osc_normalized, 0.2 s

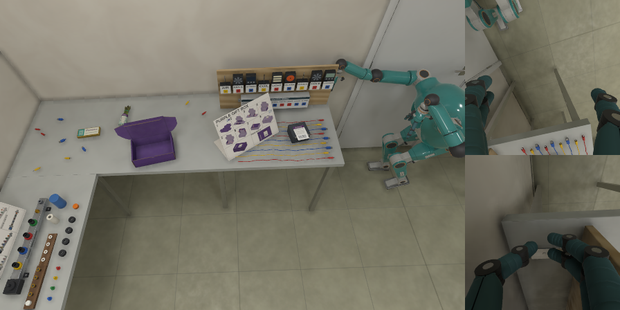R 748 -248 61, 21 1 -98, -1 100 1, 12, tips 0 -15 146, 12 15 146, -12 14 147. L 373 237 193, 9 0 -100, 34 94 3, 126, tips 0 75 145, 12 -74 146, -12 -74 146. Base. Camera 1430 1346 1646, 2 -55 -83, -100 3 -4

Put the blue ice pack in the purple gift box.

[0.000, 0.000, 0.000, 0.000, 0.000, 0.000, 0.80, 0.000, 0.000, 0.000, 0.000, 0.000, 0.000, 0.000, 0.000, 0.000, 0.000, 0.000, 0.000, 0.000, 0.000, 0.000, -1.00, 0.000, 0.000, 0.000, 0.000, 0.000, 0.000, 0.000, 0.000, 0.000, 0.287, 0.000, 0.000]
